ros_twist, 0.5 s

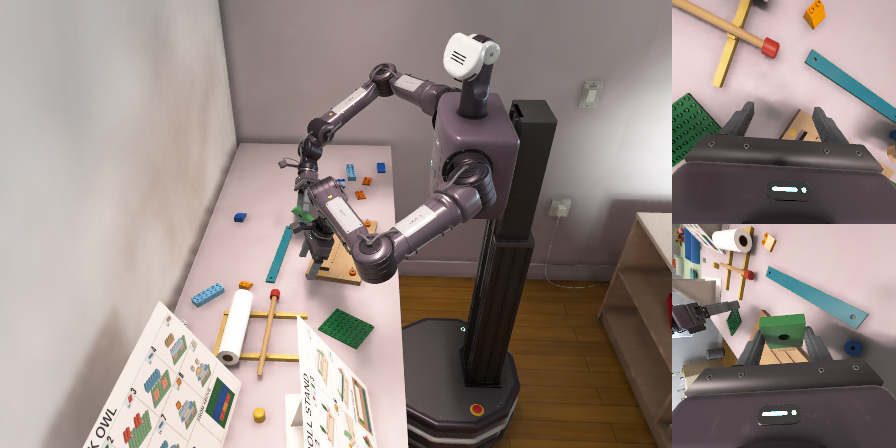R 535 -121 114, 8 75 -66, 40 -63 -67, 56. L 497 127 95, 35 1 -94, 32 -94 10, 85. Base. Camera 338 1364 1177, 5 -80 -60, -100 -5 -1

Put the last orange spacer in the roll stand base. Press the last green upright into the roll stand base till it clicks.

right_twist: {linear: {x: -0.024, y: 0.129, z: -0.005}, angular: {x: 0.06, y: -0.60, z: 0.42}}
right_gripper: {position: 0.046}
left_twist: {linear: {x: 0.079, y: 0.105, z: 0.006}, angular: {x: 0.08, y: -0.09, z: 0.73}}
left_gripper: {position: 0.085}
cmd_vel: {linear: {x: 0.000, y: 0.000}, angular: {z: 0.000}}
